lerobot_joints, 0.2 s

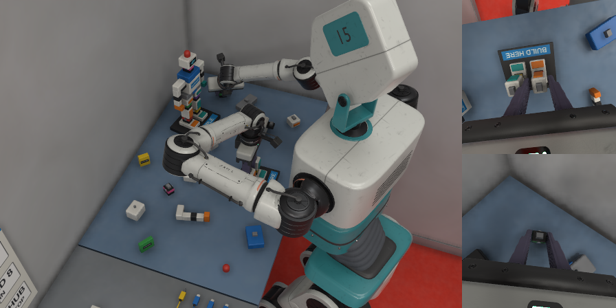R joints 80 5 -122 27 -104 53 80, 739 -274 22, 45 -37 -81, -64 -77 0, 34. L joints 95 15 -107 107 -90 73 -67, 366 13 82, 0 0 -100, -37 93 0, 41. Torso joints 333. Base. Camera -293 857 1389, 43 -50 -75, -75 -66 1
{"right_j1.pos": 79.9, "right_j2.pos": 5.3, "right_j3.pos": -121.6, "right_j4.pos": 27.1, "right_j5.pos": -103.6, "right_j6.pos": 53.3, "right_j7.pos": 79.5, "right_grip.pos": 26, "left_j1.pos": 94.7, "left_j2.pos": 14.6, "left_j3.pos": -107.2, "left_j4.pos": 107.0, "left_j5.pos": -90.5, "left_j6.pos": 73.3, "left_j7.pos": -66.5, "left_grip.pos": 32, "t1.pos": 333.0, "forward.pos": 0.0, "left.pos": 0.0, "turn_left.pos": 0.0}

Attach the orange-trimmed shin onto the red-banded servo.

{"right_j1.pos": 80.1, "right_j2.pos": 5.4, "right_j3.pos": -121.7, "right_j4.pos": 27.6, "right_j5.pos": -103.8, "right_j6.pos": 53.4, "right_j7.pos": 79.9, "right_grip.pos": 1, "left_j1.pos": 94.8, "left_j2.pos": 14.7, "left_j3.pos": -107.2, "left_j4.pos": 107.2, "left_j5.pos": -90.4, "left_j6.pos": 73.4, "left_j7.pos": -66.5, "left_grip.pos": 40, "t1.pos": 333.1, "forward.pos": 0.1, "left.pos": 0.1, "turn_left.pos": 0.0}
